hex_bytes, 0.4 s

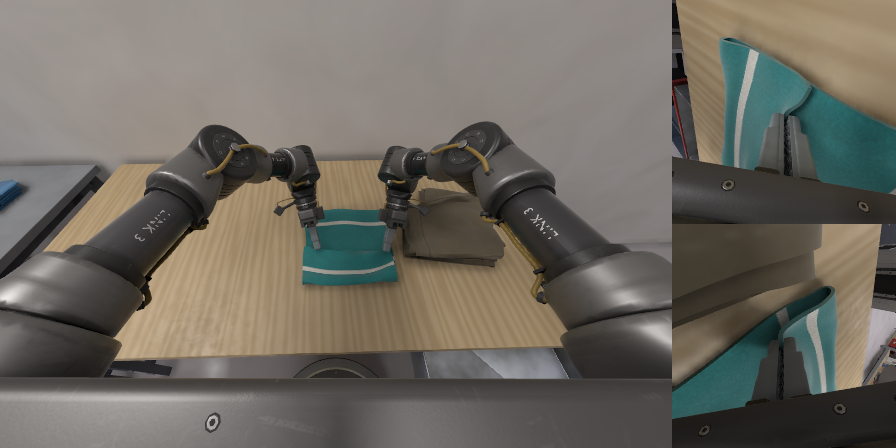R 156 591 372, -19 73 -66, 2 -67 -74, 3. L -60 592 381, 23 75 -62, -3 64 77, 3. Base. Head 0 52. Camera 1420, 0 79 62, 100 0 0

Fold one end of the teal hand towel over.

803805808800800800D6E800800800800800800D58800800800800800
